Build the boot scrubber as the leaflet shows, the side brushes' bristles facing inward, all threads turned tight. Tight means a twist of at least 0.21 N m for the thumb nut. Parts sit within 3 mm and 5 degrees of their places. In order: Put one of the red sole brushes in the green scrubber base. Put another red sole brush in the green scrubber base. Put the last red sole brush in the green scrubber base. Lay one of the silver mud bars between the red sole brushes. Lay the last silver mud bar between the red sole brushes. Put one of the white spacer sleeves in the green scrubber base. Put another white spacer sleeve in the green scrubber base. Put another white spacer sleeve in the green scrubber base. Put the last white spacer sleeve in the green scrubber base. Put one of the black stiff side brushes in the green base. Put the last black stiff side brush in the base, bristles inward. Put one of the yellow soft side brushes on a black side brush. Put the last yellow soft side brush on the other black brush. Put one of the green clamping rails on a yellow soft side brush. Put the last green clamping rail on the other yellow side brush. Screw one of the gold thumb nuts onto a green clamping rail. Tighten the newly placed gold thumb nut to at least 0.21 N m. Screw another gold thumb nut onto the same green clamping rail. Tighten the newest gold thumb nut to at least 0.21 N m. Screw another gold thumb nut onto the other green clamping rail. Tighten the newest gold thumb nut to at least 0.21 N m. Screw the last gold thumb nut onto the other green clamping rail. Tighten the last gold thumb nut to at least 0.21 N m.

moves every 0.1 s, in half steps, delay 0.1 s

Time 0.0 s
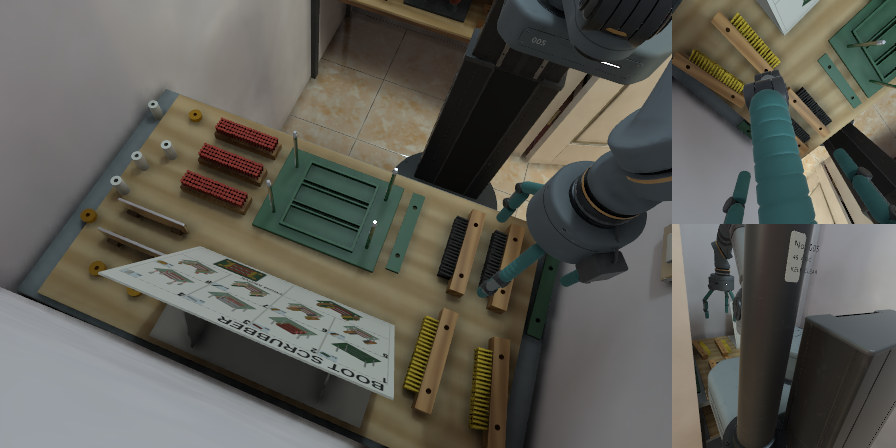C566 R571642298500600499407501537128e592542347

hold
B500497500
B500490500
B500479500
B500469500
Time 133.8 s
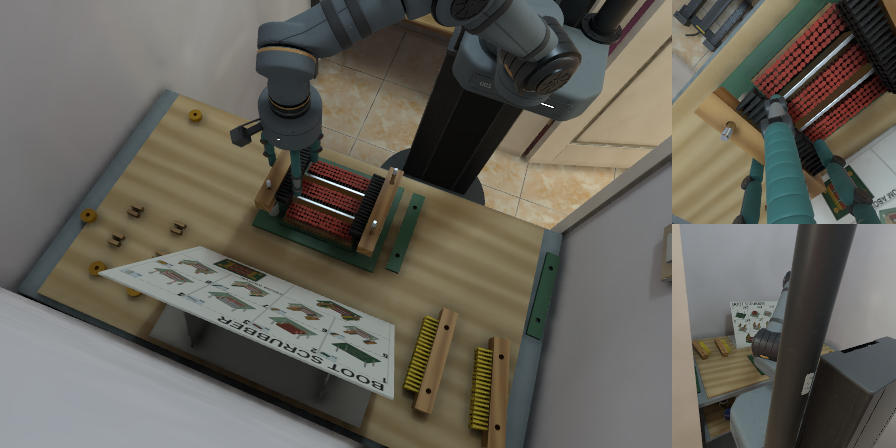C566 R487683357500600500593500463079e540590374

R502520501
R502508501
R500502500500500500515
hold
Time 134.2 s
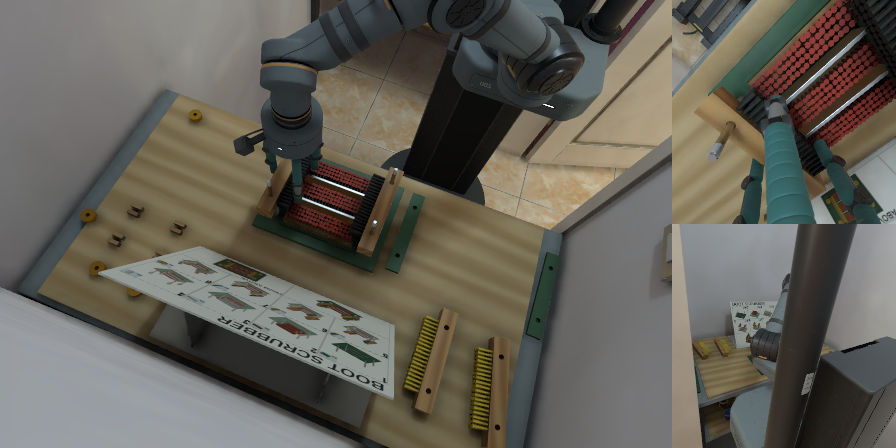C566 R487686357499600499593501463080e539591374

hold
hold
hold
hold
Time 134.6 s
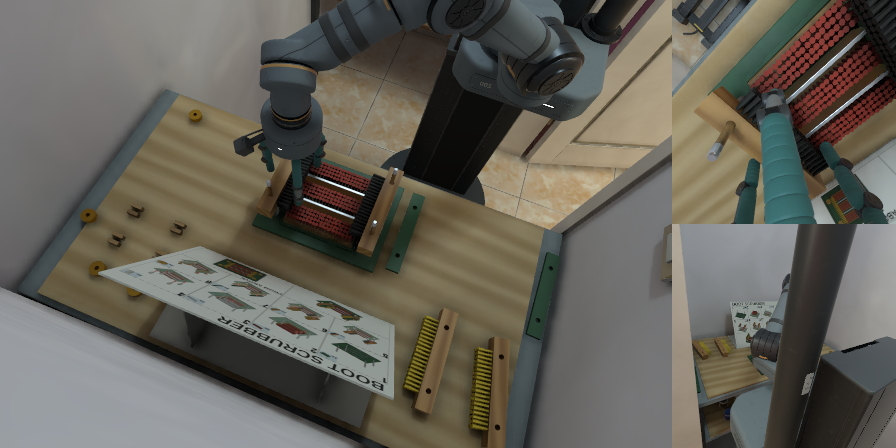C566 R487686357499600500593501463094e539591374

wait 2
R500486500
R500470500
R500450500
R499430502
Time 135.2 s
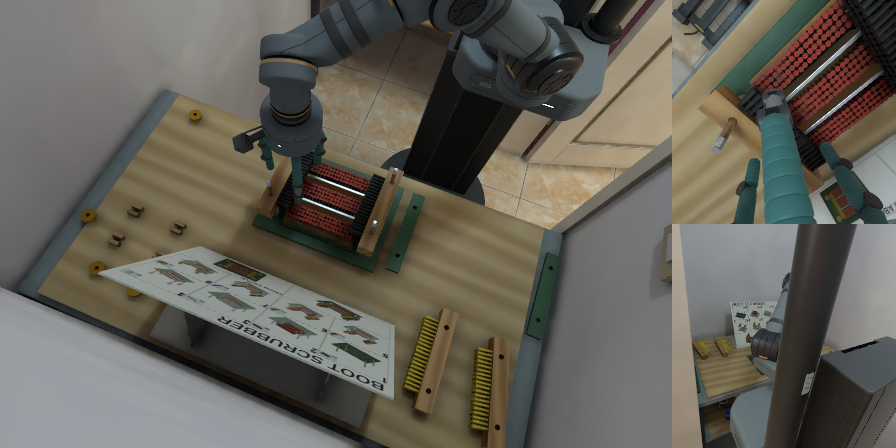C566 R487681357499600500593500463094e541588374

R499412502
R500398500
R503394499500496500500
R504394498501490498500
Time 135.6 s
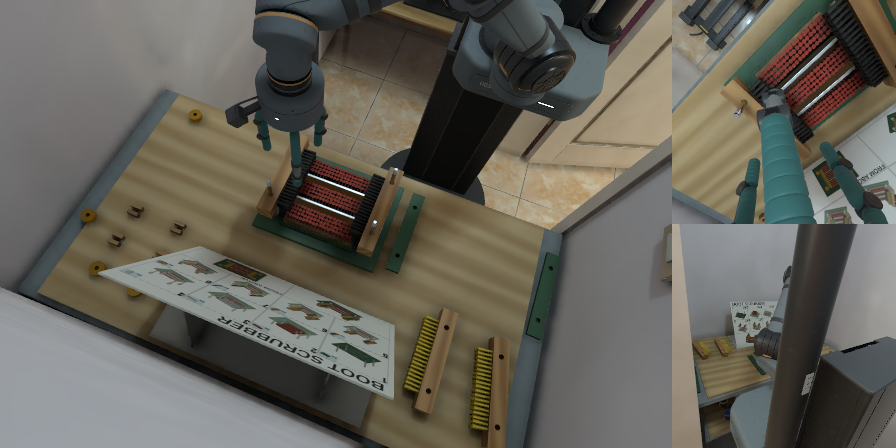C566 R487661357499600500593501464094e543580376

R508394498499484497500
R511398498499478497509
R517416496501470498500
R520438494501464498500
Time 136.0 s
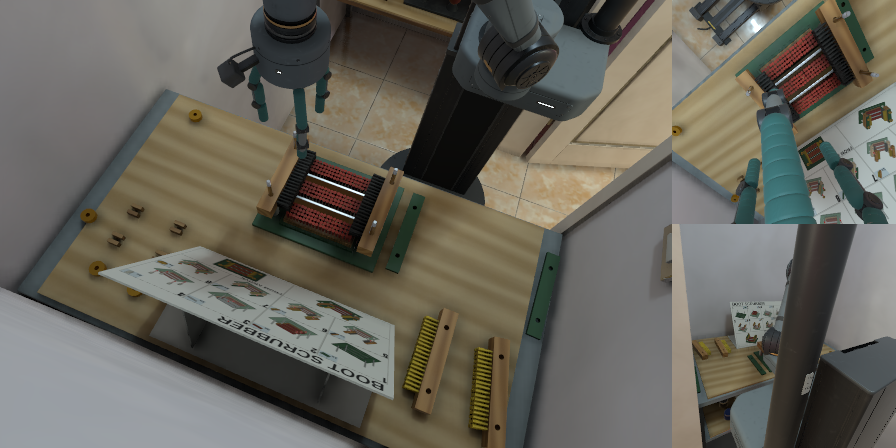C566 R489638356499600499597501477098e543575379

R520460494501462498500
R520478494501462498500
R520492494498462499500
R522500495498464499500
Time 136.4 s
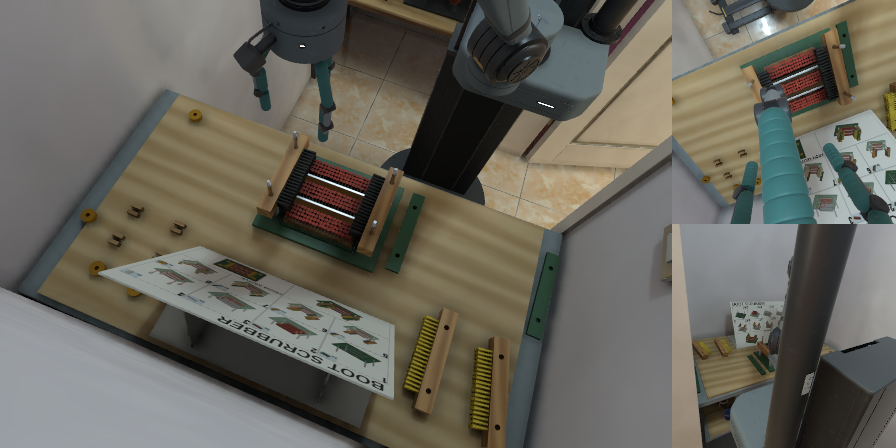C566 R494630355499600500600501506103e546573380

R521502497501464498500
R520504494501462498500
R520506494500462500500
R522504495500464500500
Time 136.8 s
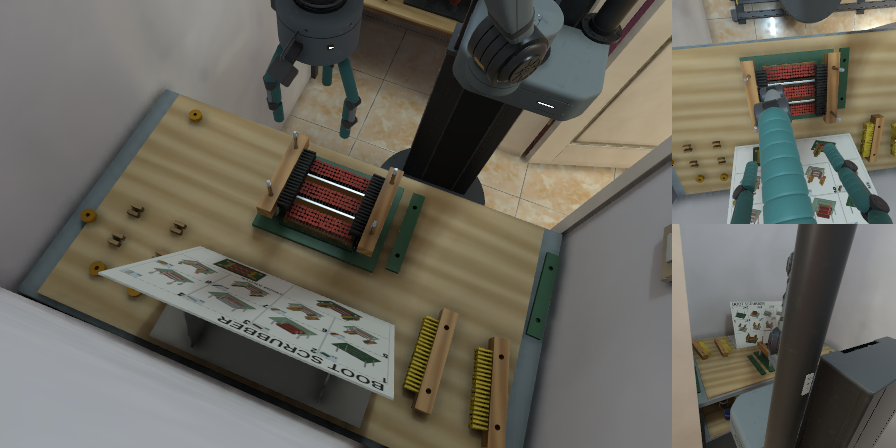C566 R499631354499600499592501538103e550570381

R521502497500464500500
R519504496500464500500
R519504496501464498500
R522504495501464498500
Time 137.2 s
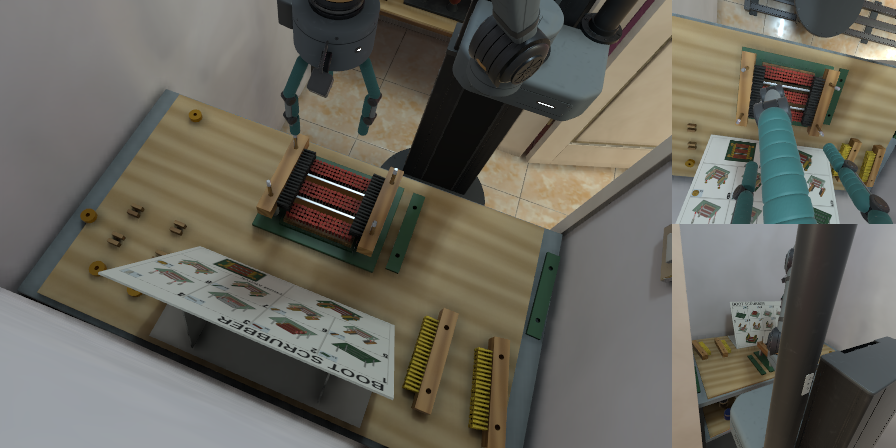C566 R503632353499600499580501559103e554569381

R522504495500464500500
R522504495500464500500
R522502495500464500500
R519504496501462498500
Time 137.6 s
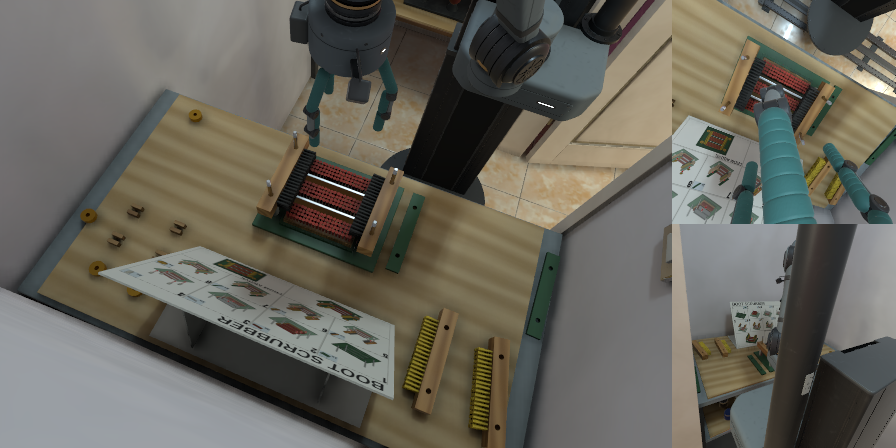C566 R508633352499600500561501580103e559567382

R519504496501462498500
R519504496500464500500
R522504495500464500500
R522502495499464497500
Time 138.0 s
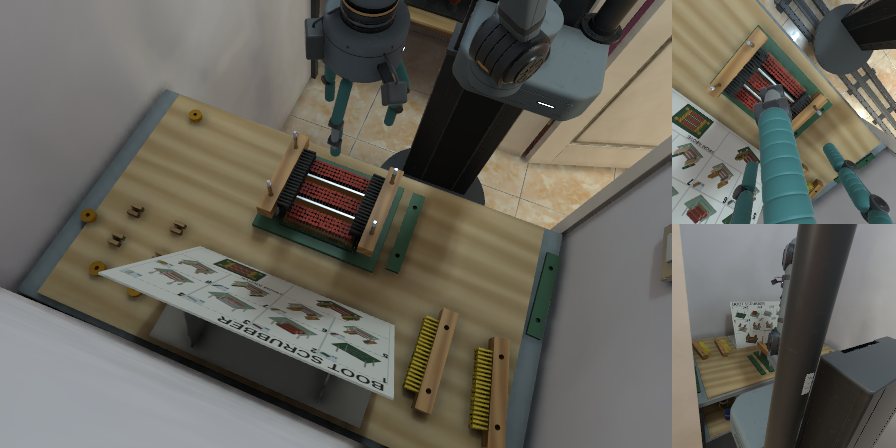C566 R512633351499600500535501594103e562566383

R519502496501464498500
R519504496500464500500
R522504495500464500500
R522504495500464500500
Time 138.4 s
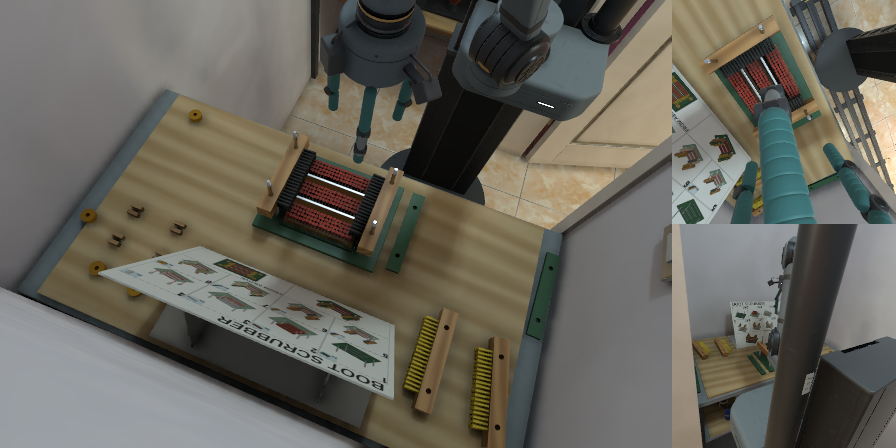C566 R518634350499600500504500600103e565565385

R520504494500464500500
R519504496499464497500
R521504497501462498500
R521504497500462500500
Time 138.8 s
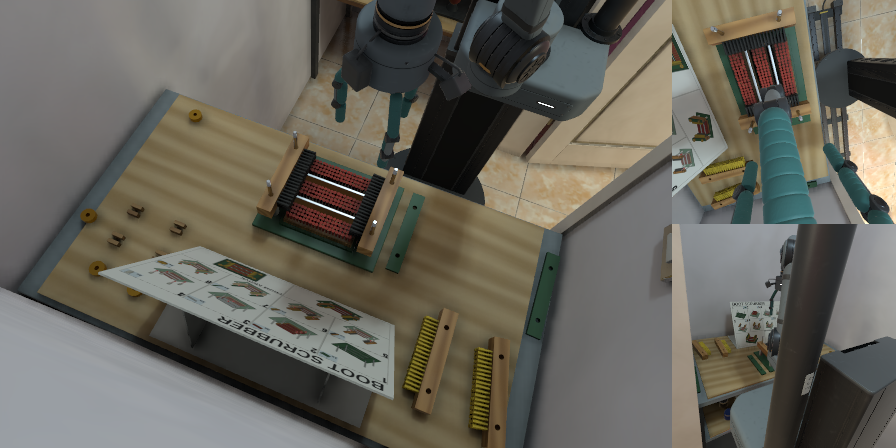C566 R522635349500600500479500598103e568564386

R523504491500464500500
R521504485501464498500
R522506474501464498500
R525508461500464500500
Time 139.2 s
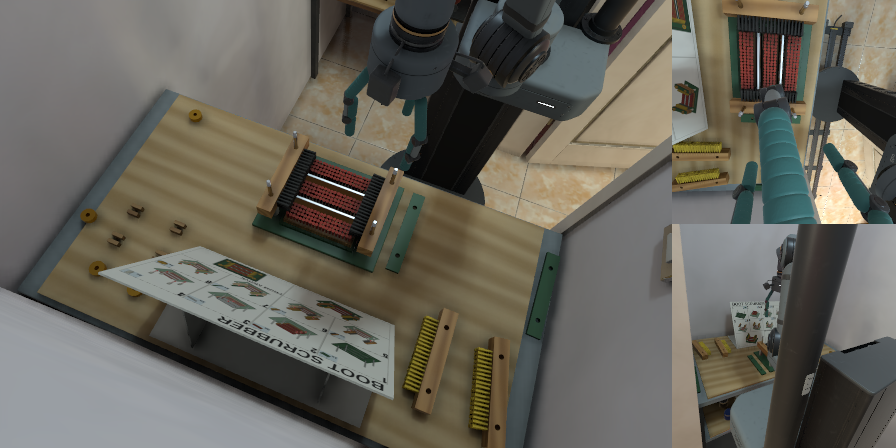C566 R526636347500600500452500588103e570564386

R528508442500464500500
R531510422498464499500
R531512408498468499500
R529512400500472500500
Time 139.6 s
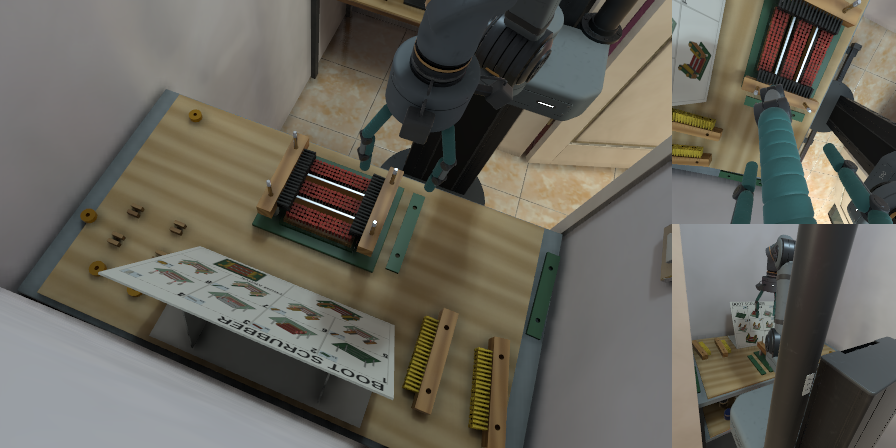C566 R533638332500600500429500571103e569566376

R526512396500476500500
R525512395498480499500
R522516395497482501500
R521520397497482501500
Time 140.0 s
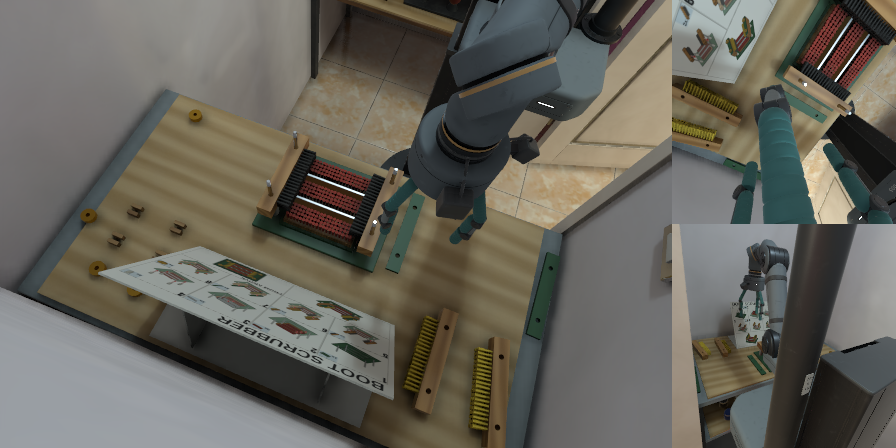C566 R539641310500600501418500557103e566574358

R522530400497484501500
R519542403497484501500
R517552414497486501500
R513560425497488501500
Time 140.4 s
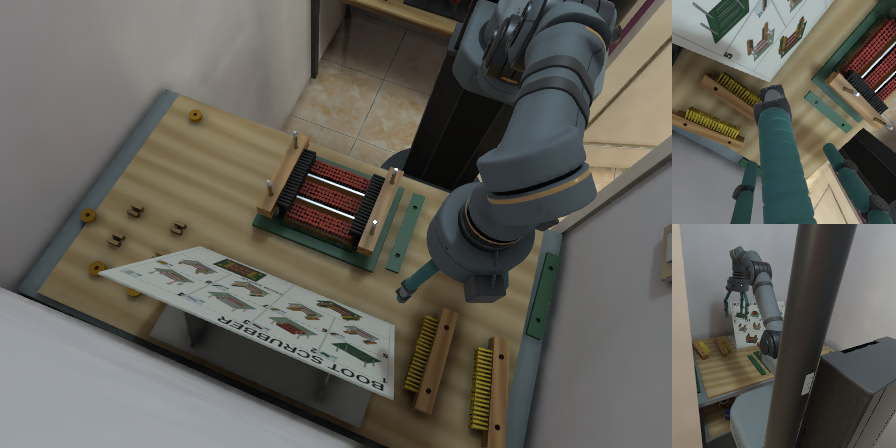C566 R544649288500600501411500546103e565591339

R509572437497490501500
R507588448498492499500
R504598460498494499500
R501602472497496501500
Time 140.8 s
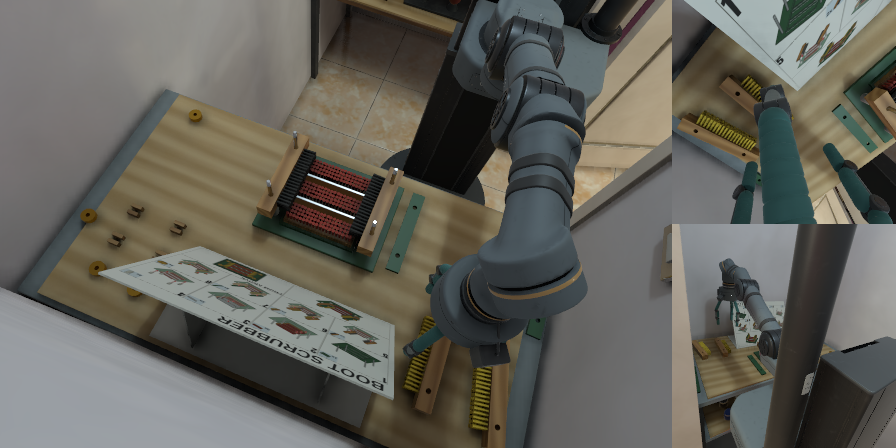C566 R547669275501600501407500538103e565607329

R499598483497498501500
R498592492
R495574497
R496546500
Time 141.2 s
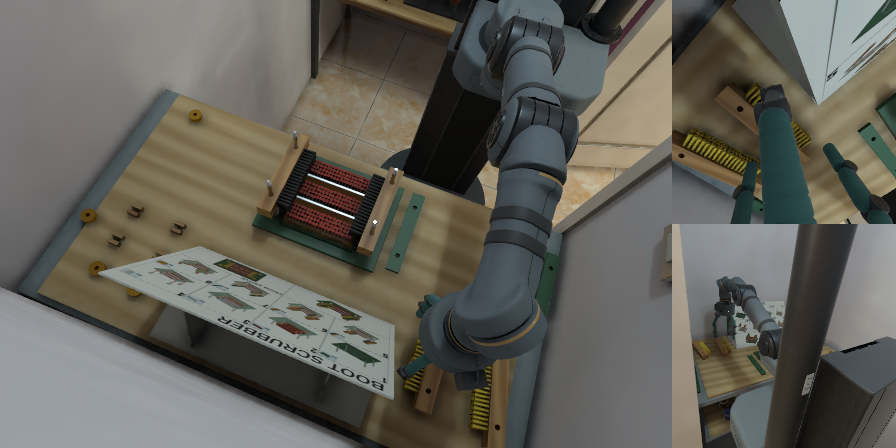C566 R548688273501600501407500537103e565609328

R496520500
R497506501
hold
hold
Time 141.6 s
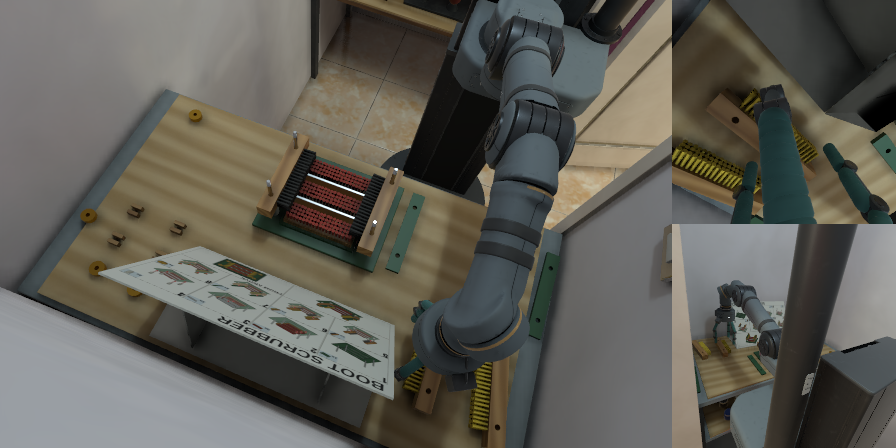C566 R547692273500600500407500537103e565609328

R503508502
R508518503
R509530501
R507538500
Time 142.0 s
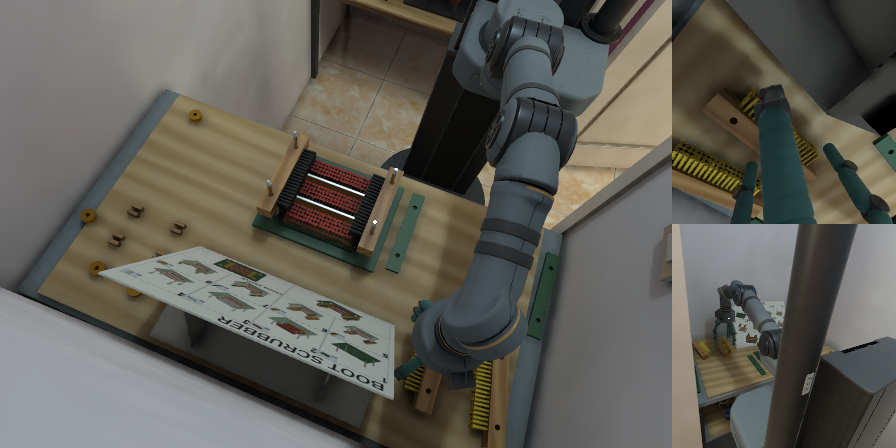C566 R549696273500600500407500537103e566609328

R504532500
R502520501
R503506499
R504496498
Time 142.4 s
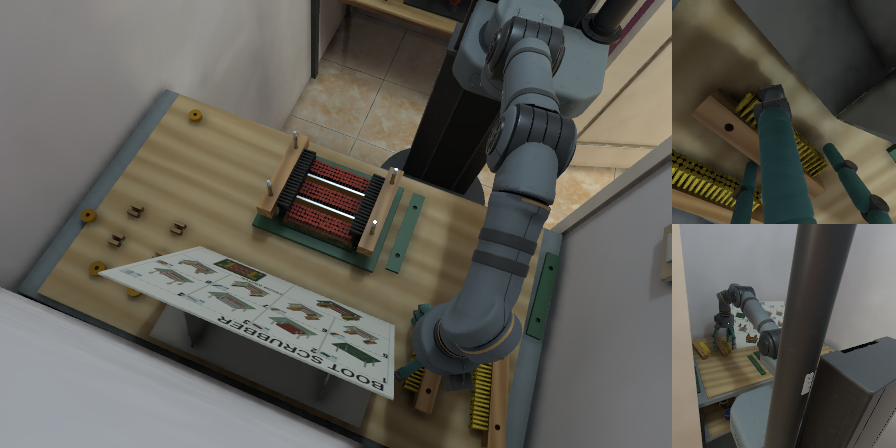C566 R549701274500600500407500537103e566611327

hold
hold
R500500500500498500466
hold
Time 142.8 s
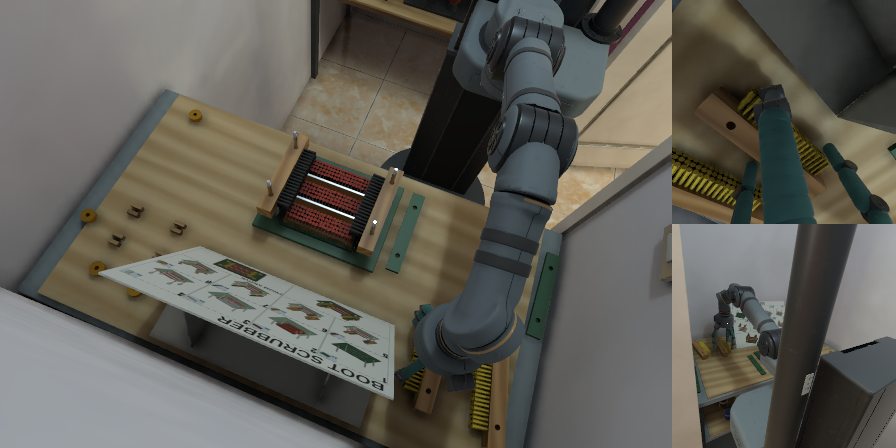C566 R550700273500600500407500537103e566611327

hold
hold
hold
hold
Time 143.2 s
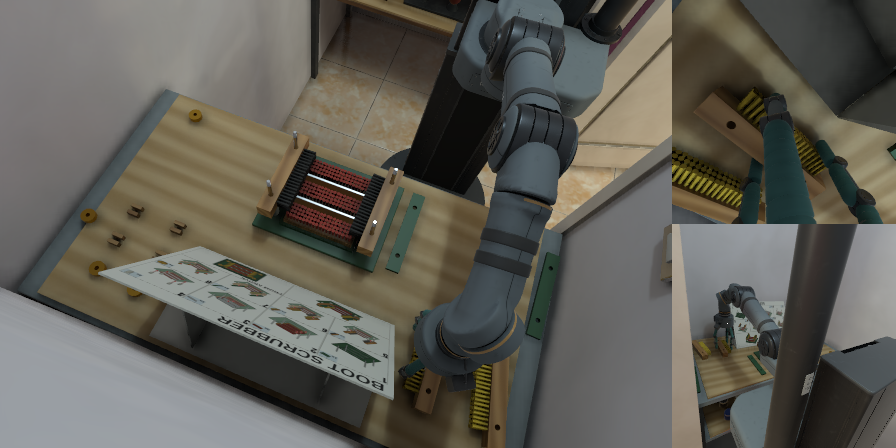C566 R550700273500600500407500537081e566611327

hold
hold
hold
hold
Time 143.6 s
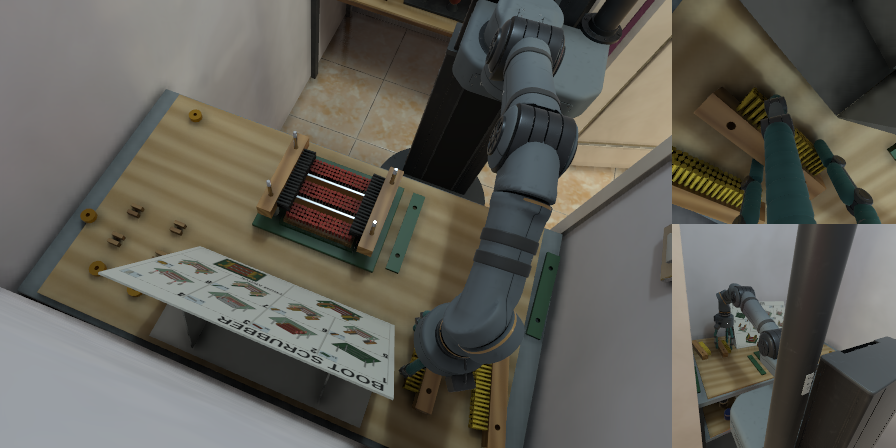C566 R550700273500600500407500537079e566611327

R500486500
R499468502
R497438505
R494414513
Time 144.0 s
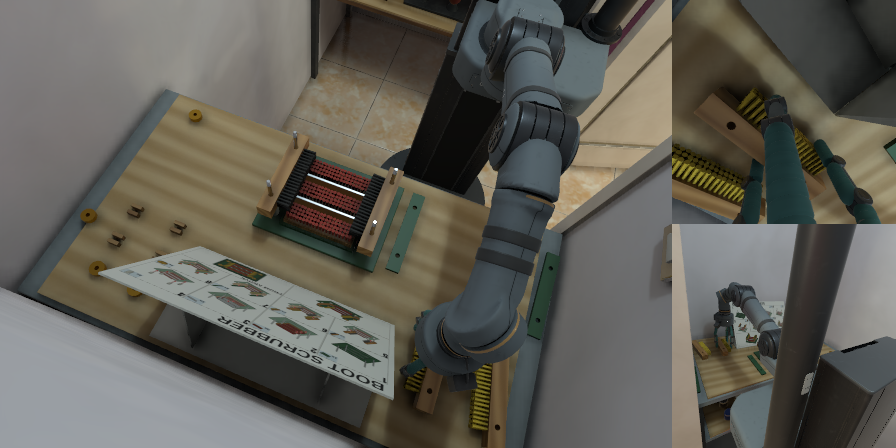C566 R550695273500600500407500537079e566607329

R488404530500502500500
R480406549
R473420568
R466436583
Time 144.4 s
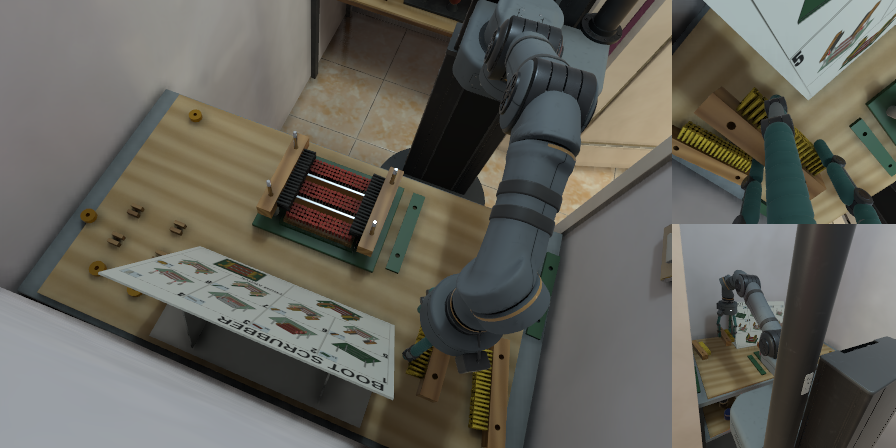C566 R546675281500600499407500537079e565591339

R461454594
R461468598
R459476602
R460478603
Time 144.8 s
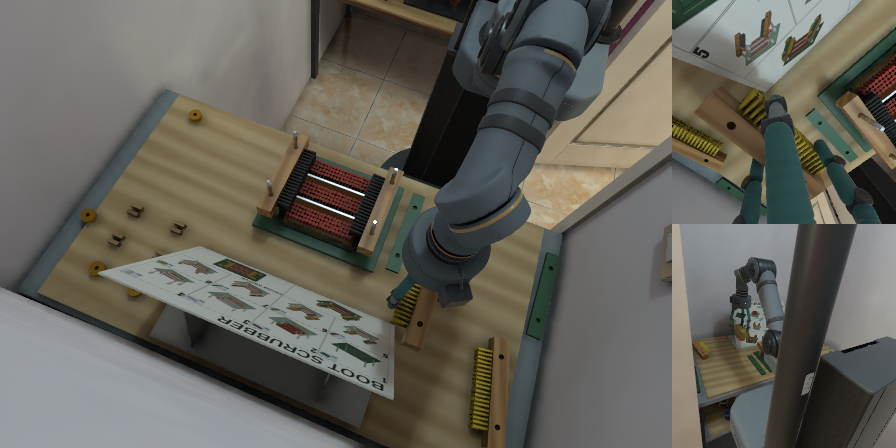C566 R536665304500600499407500537079e562577356

R459478604
R457478603e496470566
R459478602e496474562
R461480598e493478562
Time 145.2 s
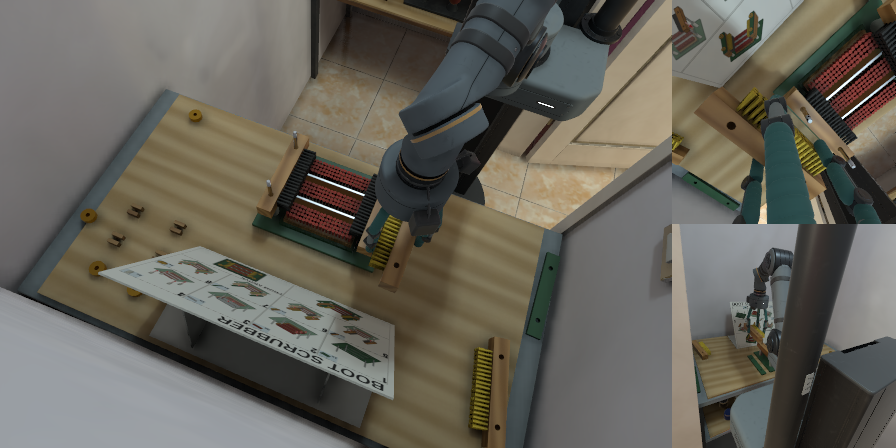C566 R528661324500600499407500537079e561569372

R461490594
R466500583503500499500
R480514549
R494524517
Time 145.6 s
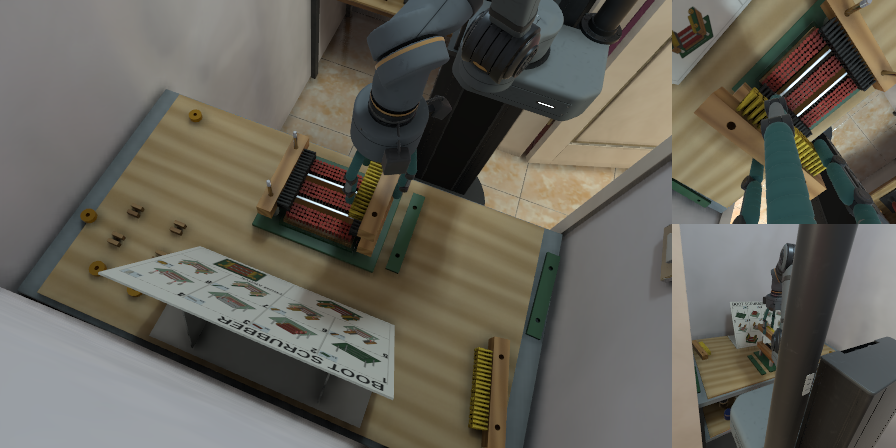C566 R520660343500600499407500537079e560566382

R500520500
hold
hold
hold
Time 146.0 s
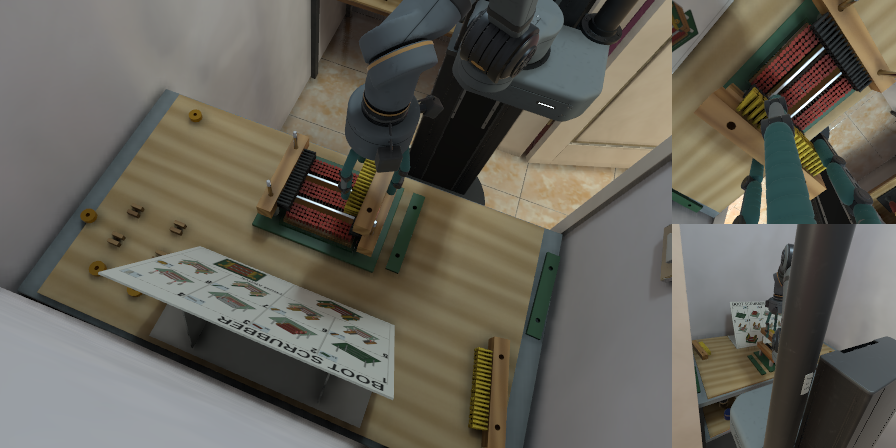C566 R520663343500600500407500537079e559567381

R509500497
R520502494
R520502494
R512502496
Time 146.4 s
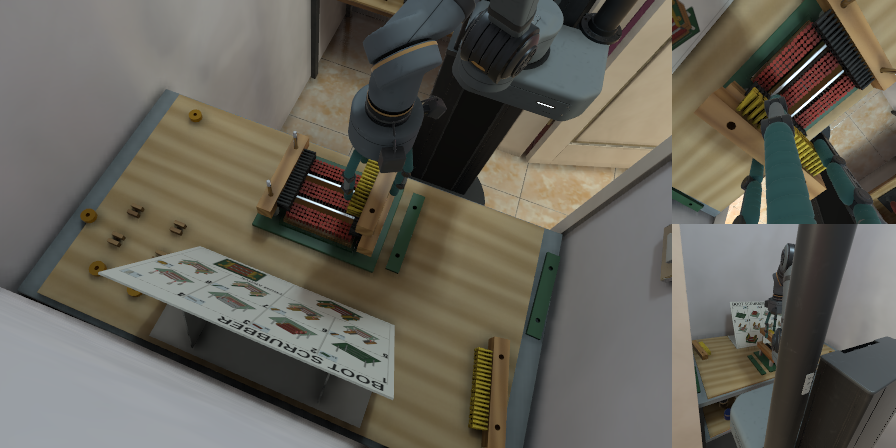C566 R523663342500600500407500537079e561566381

R506504499
R501506498
R500510500
R500514500
